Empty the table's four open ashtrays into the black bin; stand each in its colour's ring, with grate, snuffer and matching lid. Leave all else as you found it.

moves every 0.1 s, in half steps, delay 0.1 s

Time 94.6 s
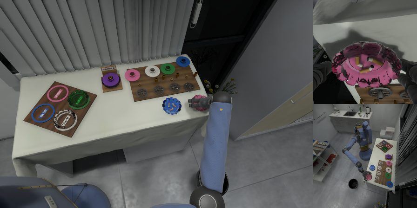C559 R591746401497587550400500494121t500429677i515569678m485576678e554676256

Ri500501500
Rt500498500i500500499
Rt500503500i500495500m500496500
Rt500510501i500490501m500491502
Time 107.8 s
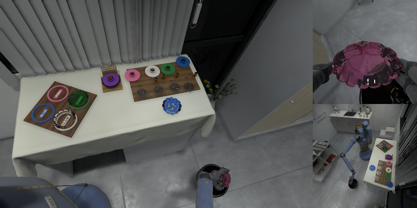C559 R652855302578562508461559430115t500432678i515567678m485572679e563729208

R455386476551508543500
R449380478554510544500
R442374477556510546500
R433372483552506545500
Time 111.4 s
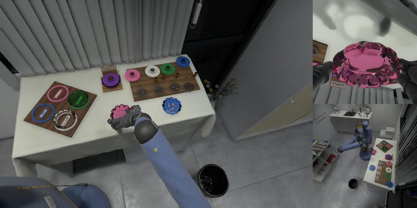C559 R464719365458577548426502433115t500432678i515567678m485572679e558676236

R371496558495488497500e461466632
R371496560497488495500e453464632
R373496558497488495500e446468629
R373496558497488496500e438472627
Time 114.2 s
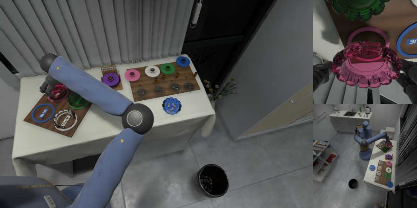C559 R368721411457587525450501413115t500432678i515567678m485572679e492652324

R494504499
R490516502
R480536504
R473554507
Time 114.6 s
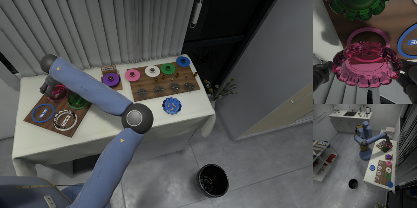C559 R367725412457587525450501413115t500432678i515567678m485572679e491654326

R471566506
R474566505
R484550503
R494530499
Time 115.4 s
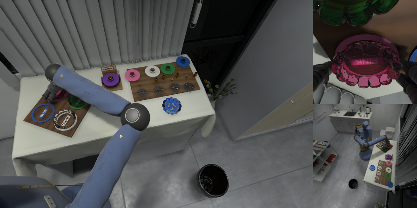C559 R362742413457587525450500413115t500432678i515567678m485572679e489665332

hold
R498498498500500500500t500510500i500491500m500493501
Rt500502500i500498500m500498500
R500496498t500499500i500501500m500501500
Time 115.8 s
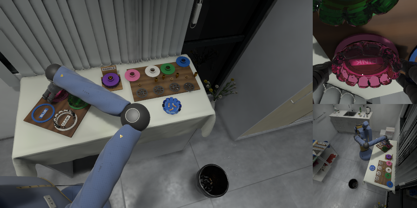C559 R361743413457587525450500413115t500431677i515567678m485572679e489665332

R500494498t500498500i500503500m500503500
R500494498t500497500i500504500m500504500
Rt500494500i500507500m500506500
Rt500491500i500509501m500505500
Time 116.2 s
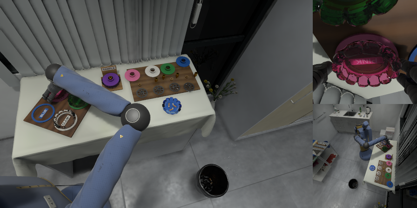C559 R362742413457587525450500413123t500428677i515571678m485576679e489665331

Rt500493499i500507500m500502499
hold
R498492500
R498480498
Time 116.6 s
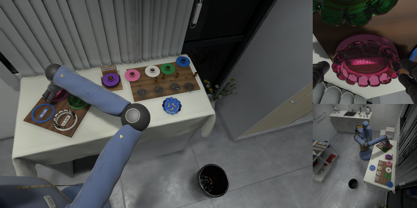C559 R362742413457587525450500413134t500421676i515578678m485577678e489664331

R500458498e498474490
R502432498e497460484
R514422497500504500500e507458476
R537434493500506500500
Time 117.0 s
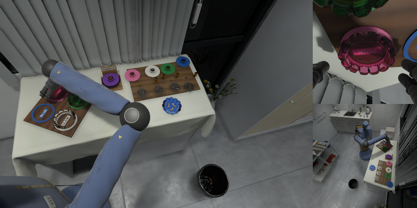C559 R363730413457587526449500414134t500421676i515578678m485578678e489657328

R571456490500510500500
R603476486500516500500
R625490481500520500500
R634494477500522500500
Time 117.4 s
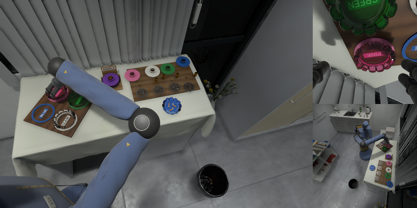C559 R383724410460586530441500420134t500421676i515578678m485578678e503655317

R637494479498522500500e589506425
R637494481498522498500
R635494481500522498500
R635496479500522498500
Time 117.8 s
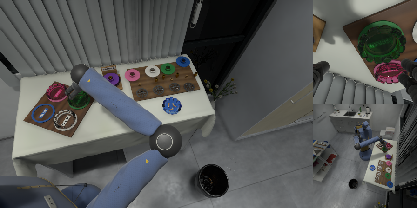C559 R413723406465586536428500430134t500421676i515578678m485578678e521657301

R637494479500522498500e570508419
R637494481500522498500e563506418
R637492481500522498500e557508419
R635496481498522498500e553512420
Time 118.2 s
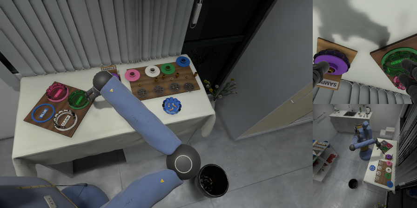C559 R442722402471586542418500443134t500421676i515578678m485578678e535659283

R635494481498522498500e550514421
R635494481500522498500e544514424
R635494481500522498500e540514425
R635492479500522498500e537514427
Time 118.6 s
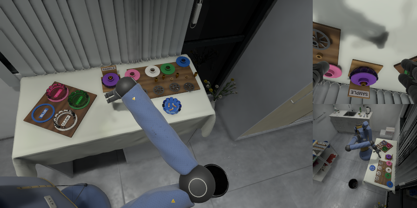C559 R472721397478586545410500456134t500421676i515578678m485578678e545661267

R635492479500522498500e531514433
R635492481500522498500e528514435
R635494481500522498500e525514440
R633492482500522498500e522514445
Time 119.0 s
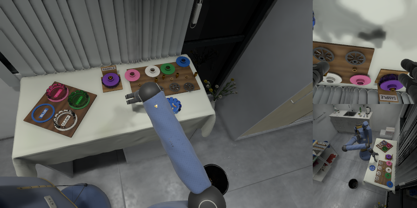C559 R501721393485586548404500471134t500421676i515578678m485578678e551664253

R635492481500522498500e518512447
R635494481500522498500e515512454
R625494481500522498500e513510461
R609494484500520498500e510510469
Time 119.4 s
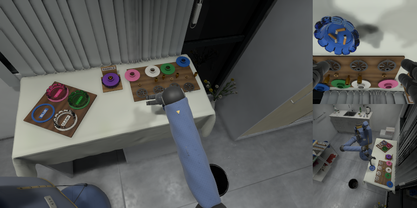C559 R530720389492587550401500486134t500421676i515578678m485578678e554666242

R581496488500514498500e508510478
R554494493500510498500
R528494496
hold
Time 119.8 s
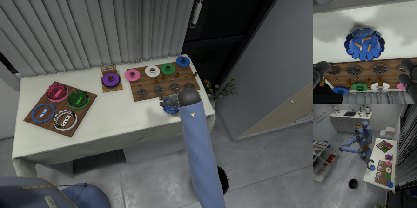C559 R544719387496587550400500493134t500421676i515578678m485578678e555667239

hold
hold
hold
hold
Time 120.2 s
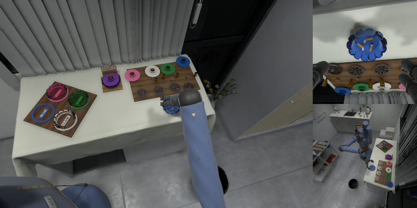C559 R544719387497587550400500493134t500421676i515578678m485578678e555667239

R496496501
hold
hold
hold
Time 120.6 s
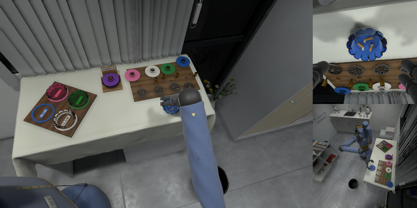C559 R544719387497587550400500493134t500421676i515578678m485578678e555666240

R496510501
R495526505
R496556511
R495580515
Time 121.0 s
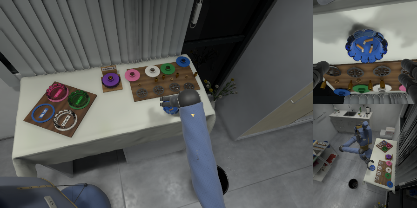C559 R543725388497587550400500493134t500421676i515578678m485578678e556670241

R496592519e512546508
R494586524e509542515
R494562522e505532515
R493538518
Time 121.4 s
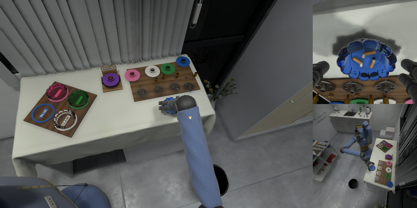C559 R543743393497587549400500493134t500421676i515578678m485578678e557677244

R496514509
hold
hold
hold
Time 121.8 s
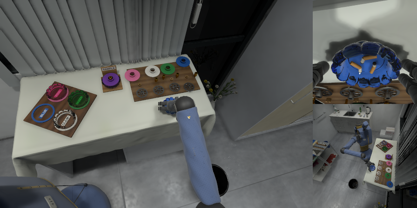C559 R543745394497587550400500493134t500421676i515578678m485578678e557678245

R498496500
hold
hold
hold
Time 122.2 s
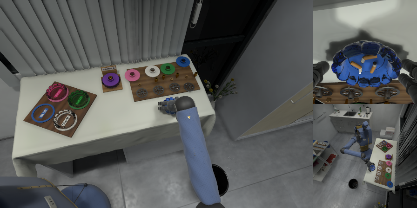C559 R543745394497587550400500493134t500421676i515578678m485578678e557678245

hold
hold
hold
hold
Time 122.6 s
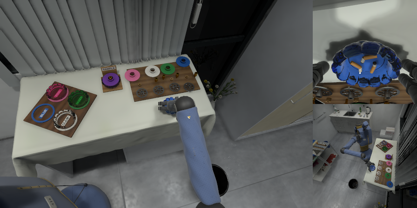C559 R543745394497587550400500493134t500421676i515578678m485578678e557678245

hold
hold
Rt500504500i500497500m500497500
Rt500507500i500494500m500494500
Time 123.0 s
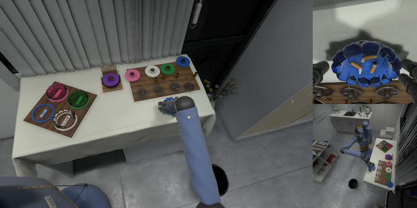C559 R543745394497587550400500493133t500421676i515577678m485577678e557678245

hold
Rt500503500i500494500m500494500
Rt500501500i500494500m500494500
Rt500501500i500494500m500499500
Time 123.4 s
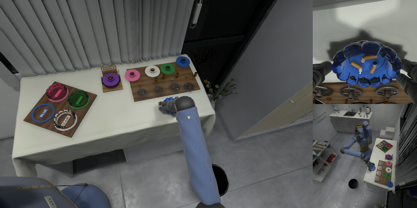C559 R543745394497587550400500493121t500427676i515570678m485571678e557678245

Rt500502500i500494500
Rt500504500i500494500
Rt500504500i500499500
Rt500504501i500495501m500494501
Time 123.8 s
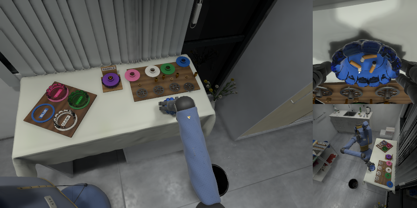C559 R543745394497587550400500493118t500429676i515567677m485572678e557678245

Rt500510502i500490502m500489502
Rt500516502i500484502m500484502
Ri500485501m500486501
Rt500517501i500484500m500486501
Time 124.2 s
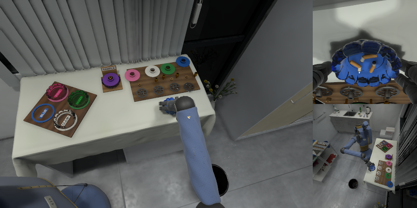C559 R543745394497587550400500493115t500430677i515566678m485569678e557678245

Ri500485500
Rm500487501
hold
hold
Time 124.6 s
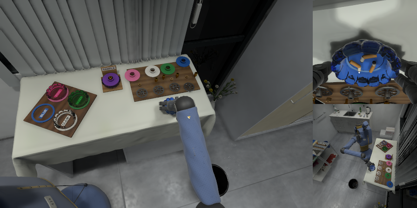C559 R543745394497587550400500493115t500430677i515566678m485569678e557678245

hold
hold
hold
hold
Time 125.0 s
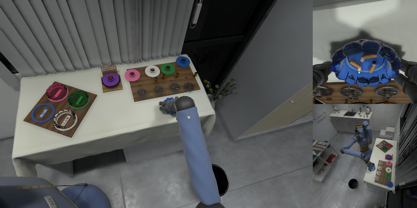C559 R543745394497587550400500493115t500430677i515566678m485569678e557678245

hold
R498492500
R498482498
R497464496
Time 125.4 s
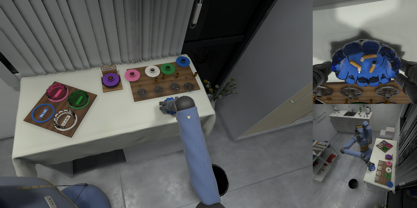C559 R543745394497587549400500493115t500430677i515566678m485569678e557678245

R497444495
R498434488
R499436484
R501450484
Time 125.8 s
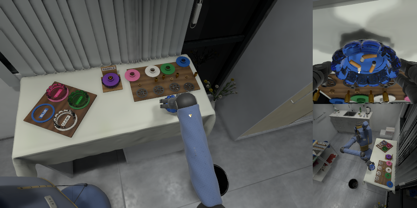C559 R543733392497587550400500493115t500430677i515566678m485569678e556673243

R502468487
R501484494e499494496
R498490498e500496498
Re502502498
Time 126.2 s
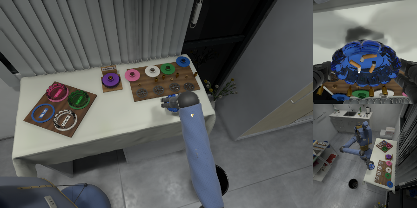C559 R544730391497587550400500493115t500430677i515566678m485569678e556671242

hold
hold
hold
hold
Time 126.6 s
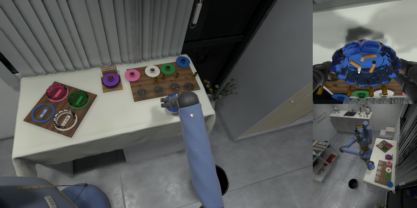C559 R544730391497587550400500493115t500430677i515566678m485569678e556671242

hold
hold
hold
hold
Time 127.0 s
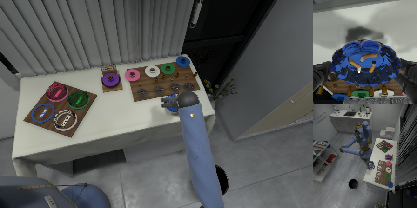C559 R544730391497587550400500493115t500430677i515566678m485569678e556671242

hold
hold
hold
hold
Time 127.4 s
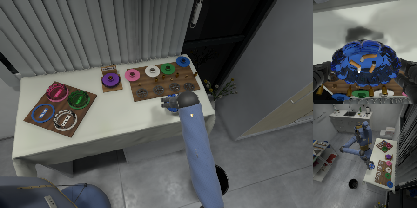C559 R544730391497587550400500493115t500430677i515566678m485569678e556671242

hold
hold
hold
hold
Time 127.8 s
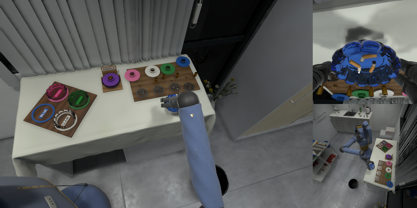C559 R544730391497587550400500493115t500430677i515566678m485569678e556671242

hold
hold
hold
hold
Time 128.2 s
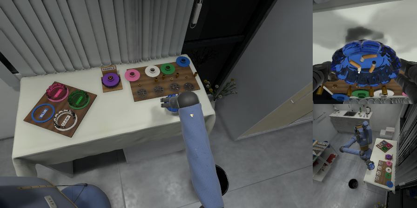C559 R544730391497587550400500493115t500430677i515566678m485569678e556671242

hold
hold
hold
hold
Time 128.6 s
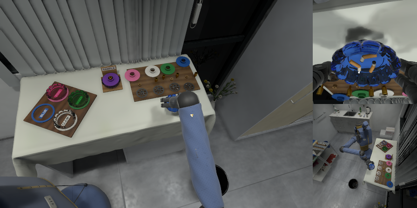C559 R544730391497587550400500493115t500430677i515566678m485569678e556671242

hold
hold
hold
hold
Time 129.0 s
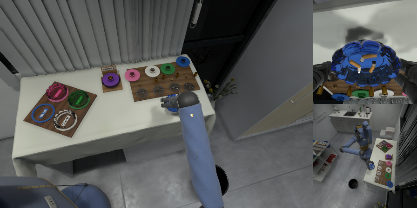C559 R544730391497587550400500493115t500430677i515566678m485569678e556671242

hold
hold
R507494493500504500500
R521496484500506500500
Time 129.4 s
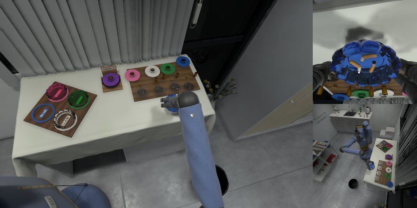C559 R544730390497587550400500494115t500430677i515566678m485569678e556671242

R545498469500510500500
R566502454500514500500
R588504442502520500500e513516442
R603504433502524500500e512514436
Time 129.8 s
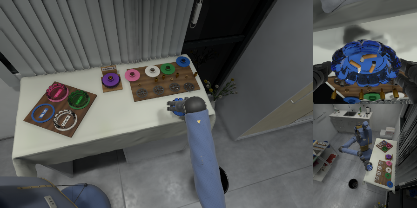C559 R558732382502587550400500504115t500430677i515566678m485569678e558674232

R612504427500524500500e511518435
R613506424500524498500e510522439
R614510426500526498500e508520445
R610516425498524498500e506522448
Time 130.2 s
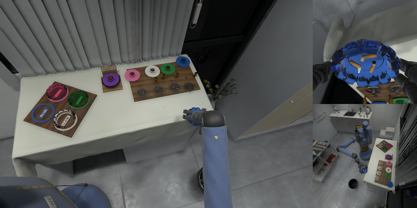C559 R582734366511586549402500522115t500430677i515566678m485569678e560677219

R608528426497520496500e506526450
R600542427497516495500e506532450
R590562429496510493500e507538452
R580578431494504491500e505540454
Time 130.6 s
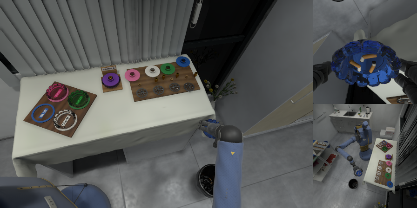C559 R605744350519587546406503533115t500430677i515566678m485569678e561683208

R569590435494498489500e504540458
R561600437494496489500e504546460
R555604440493494487500e505550462
R553604440493492487500e504546469
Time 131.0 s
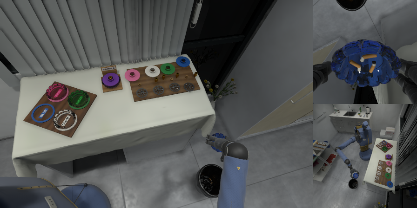C559 R619766337524588542405511530115t500430677i515566678m485569678e562692199

R551604441494492489500e500538467
R553604440494492489500
R553604440493492487500
R553604440493492487500
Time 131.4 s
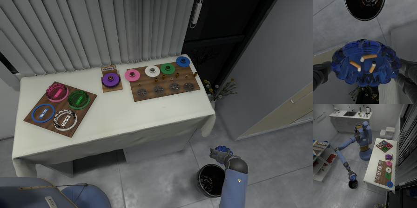C559 R631789325528588539405520523115t500430677i515566678m485569678e562700193

R553606440492492489500
R554606442494492489500e500532492
R552608445493492487500
R549608447491494487500
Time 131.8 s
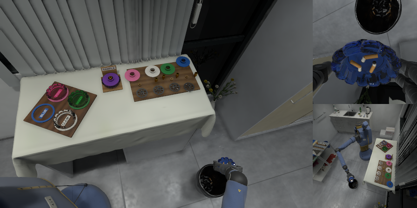C559 R643813312533587536406529516115t500430677i515566678m485569678e562707190

R544614453490494490500
R541616459488494490500
R538620466485494489500e507542554
R533622473484494489500
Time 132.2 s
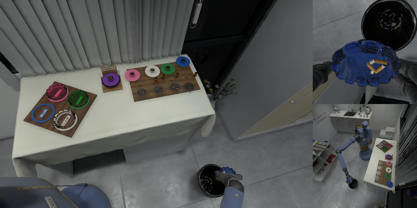C559 R653839302537588529407536509115t500430677i515566678m485569678e563716197

R527626480482496489500
R523630483480496492500
R520626488480496490500e498572602
R516622491477494488500e491574608
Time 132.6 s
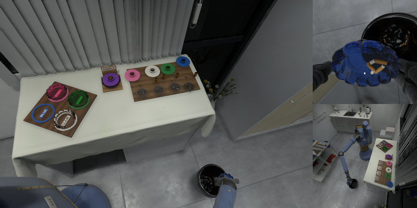C559 R659867298541589518409542500115t500430677i515566678m485569678e563728214

R510598500472488481500e486568605
R502572508464478474500e484568593
R493540516457468468500e485558576
R487522519452462465500e483550560
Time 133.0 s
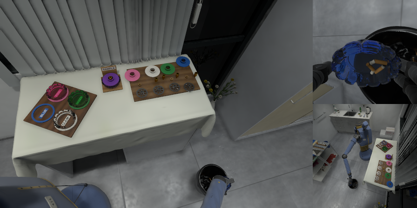C559 R661885298553585504419552475115t500430677i515566678m485569678e561739230

R486510521451458461500e486548552
R482510522451458461500e483546550
R484510522451458459500e481550547
R482508524451460459500e478556543
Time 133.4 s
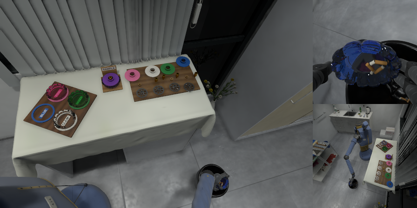C559 R660887302574567497448555435115t500430677i515566678m485569678e558746238

R479504518454468454500e475564540
R473496518463476446500e472570542
R468490513471486438500e462580554
R465484511477494435500
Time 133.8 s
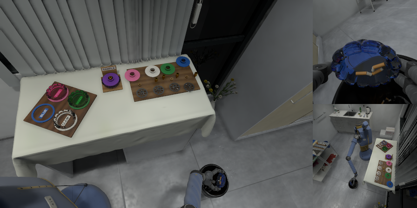C559 R656887304594535496480545413115t500430677i515566678m485569678e553758246

R464482513483498434500
R464480511485498434500
R467482509486498438500
R471482508487498445500
